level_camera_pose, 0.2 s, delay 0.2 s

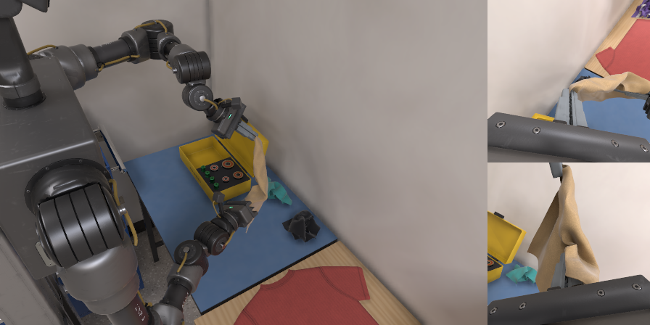R 66 762 759, 63 -10 77, 58 -61 -55, 2. L 45 628 861, 75 65 6, -41 54 -74, 2. Base. Camera 1072, 2 65 76, 100 -3 0
R516690440563490577558439445002 L511657465575565506459554426002 B500500500

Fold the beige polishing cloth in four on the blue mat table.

R516692438565507575553425461000 L506665470571570512453558434002
